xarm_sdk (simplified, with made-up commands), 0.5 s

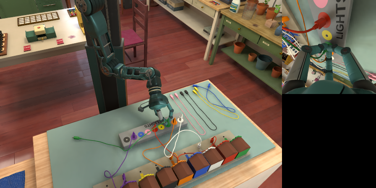R 384 364 905, 33 38 -86, -94 22 -26, 1, tips 0 -13 151, 1 1 149, -11 7 151. Base. Camera 1017 252 1708, -72 -1 -70, -2 100 0
arm.set_servo_cartesian([383.7, 364.4, 905.3, -163.2, 25.6, -95.6])
arm.set_gripper_position(8)
arm.move_thumb(0.0, -12.9, 151.2)
arm.move_index(0.9, 0.5, 148.8)
arm.move_middle(-11.3, 6.5, 151.1)
base.move(0.0, 0.0, 0.0)

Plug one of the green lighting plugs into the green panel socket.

arm.set_servo_cartesian([383.8, 364.4, 906.4, -163.1, 25.9, -95.6])
arm.set_gripper_position(0)
arm.move_thumb(0.0, -14.0, 151.4)
arm.move_index(1.9, 0.5, 148.8)
arm.move_middle(-12.5, 6.6, 151.3)
